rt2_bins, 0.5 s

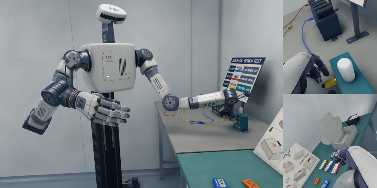R 588 -220 294, 22 93 -31, 97 -24 -3, 96, tips 15 -12 123, 21 106 124, 4 106 125, -13 107 122, -28 104 102. L 464 590 40, 14 25 -96, 86 -51 -1, 18, tips 17 -24 106, 17 -69 107, 7 -44 69, -10 -41 60, -22 -40 54. Base. Camera 1140 -497 442, -83 53 -18, 55 83 -4

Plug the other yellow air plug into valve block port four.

0 128 128 128 128 128 128 0 128 128 128 128 128 128 128 128 128 128 128 128 128 128 128 113 127 147 141 129 141 212 128 127 128 128 128 128 128 128 130 128 127 132 128 128 131 128 128 128
